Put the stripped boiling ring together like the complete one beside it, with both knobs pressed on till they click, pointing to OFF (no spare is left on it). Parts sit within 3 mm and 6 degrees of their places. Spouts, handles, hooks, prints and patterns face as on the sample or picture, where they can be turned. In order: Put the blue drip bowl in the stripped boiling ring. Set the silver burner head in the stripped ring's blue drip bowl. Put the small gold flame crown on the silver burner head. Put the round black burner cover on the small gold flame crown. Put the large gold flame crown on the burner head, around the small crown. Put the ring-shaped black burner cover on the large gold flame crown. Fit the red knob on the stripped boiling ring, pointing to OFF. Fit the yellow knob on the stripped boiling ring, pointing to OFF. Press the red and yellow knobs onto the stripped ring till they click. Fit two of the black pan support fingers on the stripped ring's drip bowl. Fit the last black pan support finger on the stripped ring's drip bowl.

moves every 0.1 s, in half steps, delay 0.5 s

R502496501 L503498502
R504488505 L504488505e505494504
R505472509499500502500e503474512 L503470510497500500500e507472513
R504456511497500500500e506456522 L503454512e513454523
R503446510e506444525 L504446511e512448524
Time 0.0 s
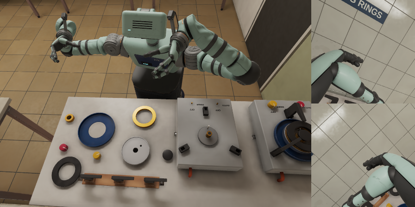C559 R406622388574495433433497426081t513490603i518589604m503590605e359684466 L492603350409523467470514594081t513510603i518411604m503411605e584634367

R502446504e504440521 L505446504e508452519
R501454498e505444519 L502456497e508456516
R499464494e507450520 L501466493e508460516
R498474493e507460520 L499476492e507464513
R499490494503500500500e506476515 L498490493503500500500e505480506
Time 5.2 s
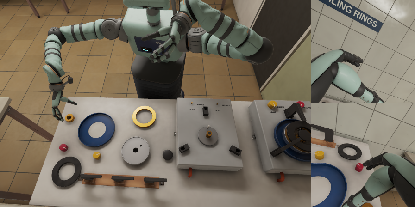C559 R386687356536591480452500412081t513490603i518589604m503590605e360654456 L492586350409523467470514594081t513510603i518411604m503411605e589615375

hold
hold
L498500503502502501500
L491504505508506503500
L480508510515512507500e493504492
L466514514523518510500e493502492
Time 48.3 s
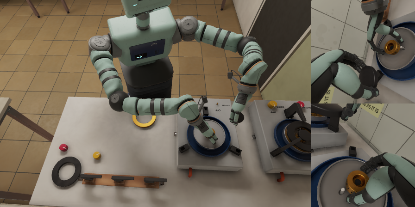C559 R553688325535592518546500411059t512504604i518574605m504578605e454661354 L576664333525596484554500584046t513491605i518434605m504433605e603650422

R449482448 L445532486502500501500
R446482443 L433540481
R446482443 L429544481
R448482447 L433542481502500501500
R456484459 L444534487t502483497i498512498
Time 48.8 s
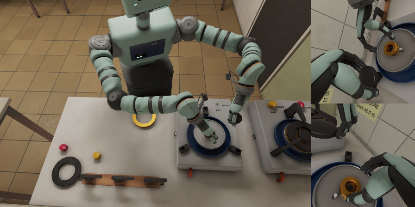C559 R550680323535592518546499411058t512504604i518574605m504575605e453657353 L574666333525596484554500584046t513491605i518434605m504433605e603650421

R468488470 L457524490
R481492485 L475512496499502502500
R492496497
hold
hold
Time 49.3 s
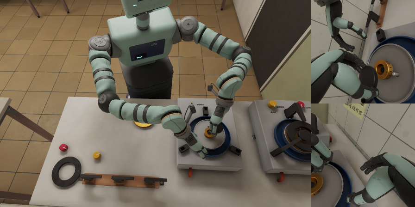C559 R537676307536592518546500411058t512504604i518574605m504575605e445656350 L557678327524596486554499584046t513491605i518434605m504433605e597656413

hold
hold
R498496503 Lt499483498
R496496505
hold
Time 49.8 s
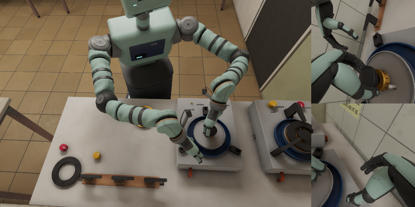C559 R534676304536592518546500411058t512504604i518574605m504575605e443655350 L552681326523596485555500584046t515491604i517433605m504433605e595658410

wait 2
L499506502
L498514503500498500500
L498514503
L498510503
L499508502
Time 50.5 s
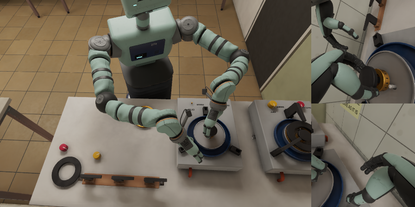C559 R533676304536592518546499411058t512504604i518574605m504575605e442655350 L552681326523596485555500584046t513491604i517434605m504433605e595658410

L499506502
L498502503
hold
hold
hold
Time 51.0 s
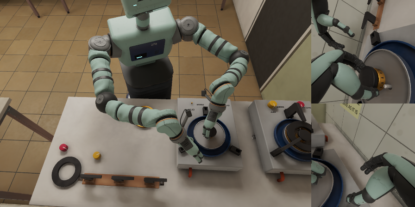C559 R534676304536592518546500411058t512504604i518574605m504575605e442655350 L553684326523596485554500584046t513491604i517434605m504433605e595660411

hold
Rt500505500i500495500m500494500 Lt499491500i500506500m500503500
Rt500511500i500489500m500489500 Lt500501500i500501500m500501500
Rt501503500i500498500m500499500 Li500499500m500499500
Rt501509500i500495500m500498500 L499498502t500501500i500498500m500498500
Rt500502500i500497500m500496500 Lt500501500i500498500m500497500
Rt500504500i500495500m500495500 Lt500502500i500497500m500497500
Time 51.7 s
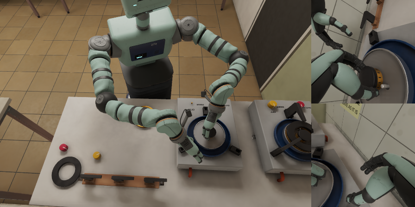C559 R533676304536592518546500411058t512504604i518574605m504575605e442655350 L553686326523596485554500584046t513491604i517434605m504433605e595661411

Rm500495500 Lt500505500i500493500m500493500
Rt500506499i500495499m500499500 Lt500504500
Rt500501500i500499500m500499500 Lt500502500
Li501498500
R481502508498502499500 L497490500
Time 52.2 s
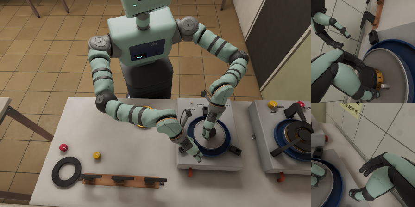C559 R533676304536592518546499411039t513514605i518565606m504566605e442655350 L553686326523596485554500584051t513494604i517431605m503430605e595661411

R452516516500506500500 L497480500
R426528524499508502500 L496470502
R410534529499508502500 L496462502
R404536532502508501500e402526503 L484468505500494503500
R404538532502508501500 L459482511504484508500
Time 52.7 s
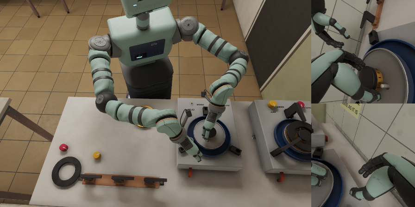C559 R533676304536592517545499411034t513516605i518563606m504564605e442655350 L553686326523596485554500584061t513498604i517424605m503424605e595661411

R404540529500508503500 L439492514506478515500
R404540529500510503500 L429496516507474518500
R404538532502510501500 L425498518507470518500
R404538532502508501500 L424500517505470519500
R404538532500508503500 L428506518505470519500
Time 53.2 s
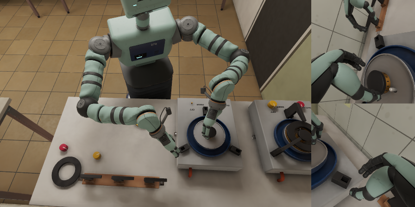C559 R512685311537592514538499408035t513516605i518563606m504563605e420663349 L550679327522597487551501586061t513498604i518424605m503424605e595657409

R406538531500510503500 L433516519505470519500
R406540531502510504500 L437526517503470520500
R406540531500508503500 L441536515500470523500
R412536528500508503500 L445544516498470522500
R424530527500508503500 L448550515498472522500
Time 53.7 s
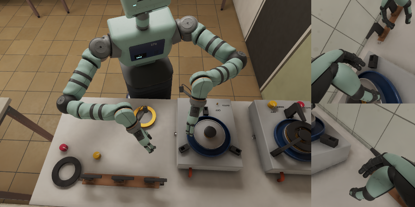C559 R486697319537593510530498405035t513516605i518563606m504563605e394668356 L530679331508600496526502596061t513498604i518424605m503424605e589655402

R447520520502506501500 L451554515498472522500
R477508510 L451556515497470520500e466556492
L451556515497470520500
L451554515497470520500
L455548516497474518500
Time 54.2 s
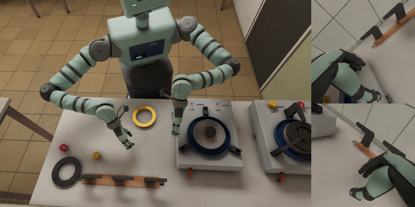C559 R460708326536593507521499402035t513516605i518563606m504563605e371666371 L512689335489599497497503600061t513498604i518424605m503424605e581659397

L463538515498478516500
L474524510500486510500
L491510505499494504500
hold
hold
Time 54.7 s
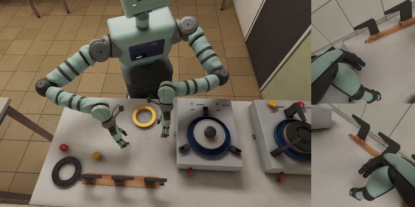C559 R455710328536593507520500402035t513516605i518563606m504563605e366663376 L497705338472595489469502595061t513498604i518424605m503424605e572673395

L500496503
hold
hold
R502496501 L503496502
hold
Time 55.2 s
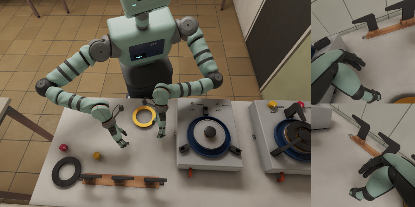C559 R455710328535593507520500402035t513516605i518563606m504563605e366663376 L493710339467593486461500592061t513498604i518424605m503424605e567679395

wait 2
B496502500
B485506500
R502494507 B471511499
B459516499
B453518499
R502494507 B454518499
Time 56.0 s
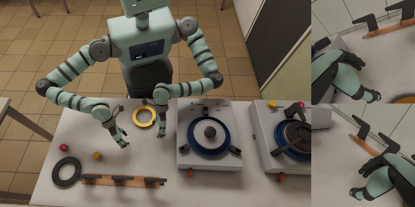C559 R455710328536593507520500402035t513516605i518563606m504563605e366663376 L493710339467593486461500592061t513498604i518424605m503424605e568679395

B462515499
B474510500
B489504500
hold
hold
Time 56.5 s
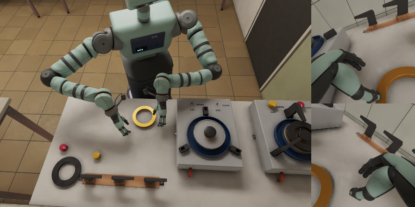C559 R456709347536593506519499402035t513516605i518563606m504563605e367663395 L494710358467593486461500592061t513498604i518424605m503424605e569679413

hold
hold
hold
hold
hold
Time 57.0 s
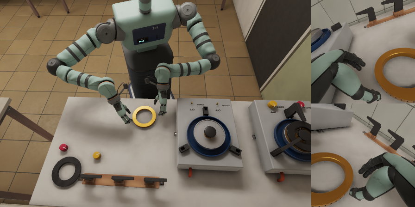C559 R457710359535593507519500402035t513516605i518563606m504563605e368664407 L495710370467593486461500592061t513498604i518424605m503424605e569679425

hold
hold
Lt500496500i500503500m500503500
Lt500491500i500509500m500508500
Lt500487500i500512500m500512500
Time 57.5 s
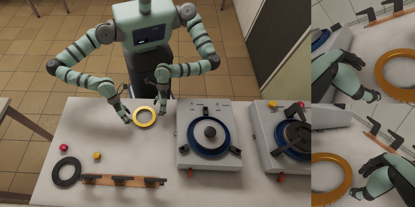C559 R457710359536593506519500402035t513516605i518563606m504563605e368663407 L495710370467593486461500592061t513498604i518424605m503424605e570679425

Lt500494500i500503500m500502500
Lt501482498i499511499m500506499
Lt499498500i500503500m500504500
Lt500493499i500506499m500505499
Lt499504500i500499500m500502500
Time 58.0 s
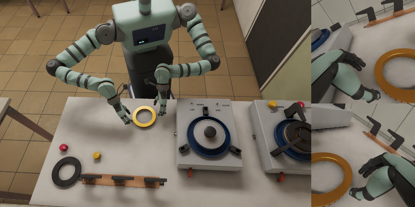C559 R457710359536593507519500402035t513516605i518563606m504563605e368663407 L495710370467593486461500592058t513496604i518426605m503425605e570679425

R500500503 L500500503t500503500
R500516500 L500516503
R501530498 L500532500
R504534501 L498536499
R506530505 L494530501
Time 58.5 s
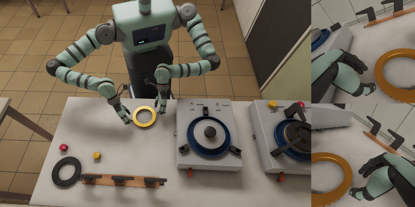C559 R457710358536593507519500402035t513516605i518563606m504563605e368663407 L495710370467593486461500592032t513481604i518438605m503436605e570679425

R511516506 L490516500
R515502507 L486502499
R518496509 L484498498
R517496508 L484498498
R515498507500498500500 Lt502501501m500499501
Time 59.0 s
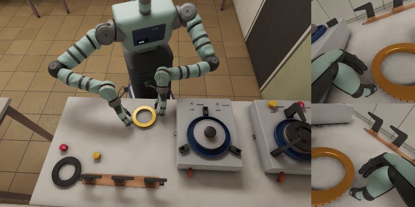C559 R457716358536593507519500402035t513516605i518563606m504563605e369668408 L494716370467593486462500592034t513484604i517437605m503437605e569683427

Rt504500500 Lt504501501i503500501
Rt506500500 L492500501t505501501i503501501
Rt507500500 Lt506500501i504502501
R511498506i503497499 Lt507500501
R511496506t508500500 L492498501t508500501i504503500m500499500
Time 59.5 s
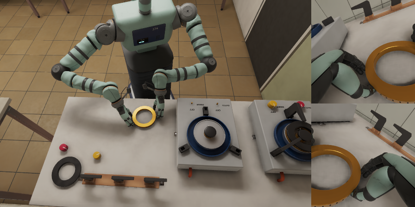C559 R460718359535593506519500402035t509516604i516564606m504563605e371671406 L492719369468594486461500592035t509484604i516436605m503437605e566684426

R511494506t509500501i504496500 L492496501
R512490507t505504500i502497500m500499500 L490492503t509500500i503504500
R511486509t504510499i502494499m500497499 L490488503t509500500i504504500
R511484509t505516497i501490498m500495499 L490484503t510500500
R511480509i502489499 L489478504i504505499
R511472509t506510499i502490499m500498500 L490470503t510499500
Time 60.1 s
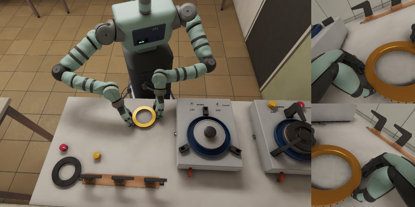C559 R460718359534594506519500402037t509515604i516565605m504563605e371671406 L492718368468594486461501592036t509485605i516435606m503437605e565684426

R516464505t507505500i503492500m500501501 L494462501e500478490
R538450494t507502501i503493500m500502501 L517450491e516468492
R561438484t507500501i503494500m500503501 L541438479t509497500e531462496
R577430476t507499501i503495500m500502500 L556428470i503505500
R584424474t507499501i503496500m500502500 L563424468t508496499
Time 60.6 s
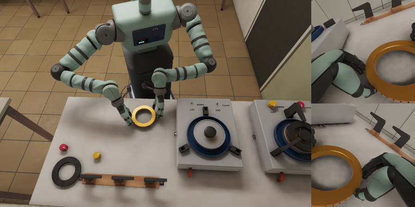C559 R460716359534594506519500402031t506520603i515567605m504559604e371670406 L492716368468594486461500592037t511486605i517436606m503437605e565683425

R585422472t507498501 L564420466
R584422474 L563420468t508496499
R582422475i503497500m500501500 L563420468t508496499
R585422475t507498501 L564422466t508495499
R590430471 L568430464t508495500i503506499
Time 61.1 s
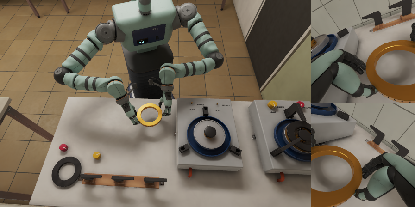C559 R470703354534594506519500402033t505519604i515567605m504562605e379667397 L501703364468594486461500592038t513486605i518436605m503436605e572675425

R594442469 L574440463
R600460466t507500500i503496500 L579460460i502506499
R605480462t508502500i503495500m500499500 L584478456t508494500
R608494462t508503500 L585494455
R607502463t508507500i503493500m500498500 L585502455
